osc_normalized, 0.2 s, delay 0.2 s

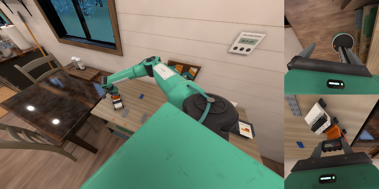R 704 -299 133, 19 -26 -95, 80 60 -1, 63. L 391 374 500, 0 0 -100, 0 -100 0, 110. Base. Head -46 49. Camera 110 -55 797, 46 -48 -75, -72 -70 0

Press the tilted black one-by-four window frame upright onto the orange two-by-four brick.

[-0.005, -0.008, -0.019, -0.002, 0.001, 0.269, 0.09, 0.001, -0.002, 0.000, 0.000, 0.000, 0.000, -1.00, 0.000, 0.000, 0.000, 0.000, 0.000]
